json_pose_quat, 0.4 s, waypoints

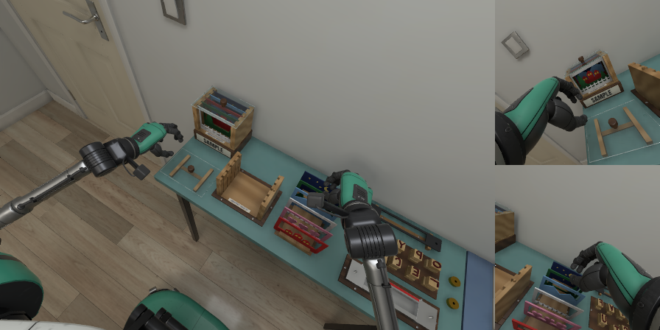R 606 -156 207, 28 27 -92, 95 4 30, 10, tips 15 34 125, 24 59 126, 6 59 125, -10 40 66, -22 39 60. L 527 290 129, 46 -13 -88, -89 -7 -46, 34, tips 15 -23 125, 24 -71 125, 6 -72 125, -10 -40 66, -21 -39 59. Base. Camera 243 -86 726, 50 22 -84, 52 -85 9
{"right": {"position": [0.606, -0.156, 0.207], "rotation": [0.011, 0.663, 0.721, 0.199], "gripper": 0.010, "thumb": [0.015, 0.034, 0.125], "index": [0.024, 0.059, 0.126], "middle": [0.006, 0.059, 0.125], "ring": [-0.010, 0.040, 0.066], "little": [-0.022, 0.039, 0.060]}, "left": {"position": [0.527, 0.290, 0.129], "rotation": [0.119, -0.698, 0.671, -0.218], "gripper": 0.034, "thumb": [0.015, -0.023, 0.125], "index": [0.024, -0.071, 0.125], "middle": [0.006, -0.072, 0.125], "ring": [-0.010, -0.040, 0.066], "little": [-0.021, -0.039, 0.059]}, "base": [0.000, 0.000, 0.000]}

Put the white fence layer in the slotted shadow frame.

{"right": {"position": [0.587, -0.156, 0.180], "rotation": [-0.059, 0.701, 0.695, 0.151]}, "left": {"position": [0.527, 0.290, 0.130], "thumb": [0.015, -0.023, 0.124], "ring": [-0.011, -0.040, 0.066]}}
